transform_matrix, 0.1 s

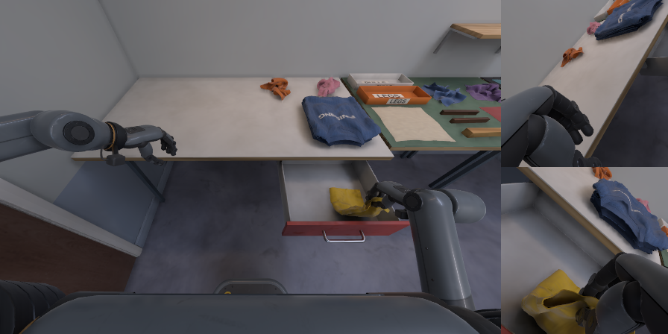R 399 -431 808, 0 0 -100, 100 8 0, 0, tips 16 45 120, 24 57 125, 6 56 124, -13 51 121. L 475 261 971, 10 -6 -99, -86 50 -12, 26, tips 17 -25 123, 25 -68 125, 6 -68 124, -14 -68 121. Base. Head 0 52. Camera 125 0 1359, 62 0 -78, 0 -100 0
right matrix: -0.078 0.997 -0.001 0.399 0.997 0.078 0.000 -0.431 0.000 -0.001 -1.000 0.808; gripper: 0.000; thumb: 0.016 0.045 0.120; index: 0.024 0.057 0.125; middle: 0.006 0.056 0.124; ring: -0.013 0.051 0.121
left matrix: -0.499 -0.861 0.099 0.475 -0.867 0.496 -0.059 0.261 0.001 -0.115 -0.993 0.971; gripper: 0.026; thumb: 0.017 -0.025 0.123; index: 0.025 -0.068 0.125; middle: 0.006 -0.068 0.124; ring: -0.014 -0.068 0.121
base: 0.000 0.000 0.000
head: 0.001 0.901

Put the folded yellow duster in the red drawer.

right matrix: -0.069 0.997 -0.019 0.417 0.998 0.069 0.000 -0.432 0.001 -0.019 -1.000 0.800; thumb: 0.021 0.072 0.105; index: 0.022 0.034 0.115; middle: 0.006 0.046 0.120
left matrix: -0.499 -0.861 0.099 0.476 -0.866 0.496 -0.059 0.261 0.002 -0.115 -0.993 0.971; thumb: 0.017 -0.025 0.124; index: 0.026 -0.068 0.125; middle: 0.006 -0.069 0.124; ring: -0.015 -0.068 0.121
head: 0.004 0.900
